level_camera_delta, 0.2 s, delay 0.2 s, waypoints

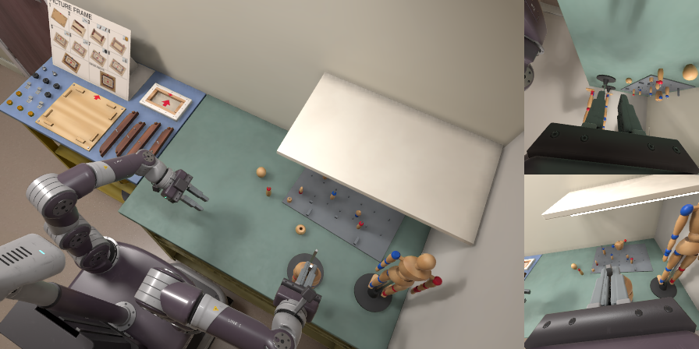R 122 929 193, 39 45 80, 90 -1 -43, 7. L -190 1115 444, 74 58 -35, 43 0 90, 25. Base. Camera 1284, 0 90 44, 100 0 0

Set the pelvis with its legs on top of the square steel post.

R525500556500500500493 L501500500499500501500 B500501500
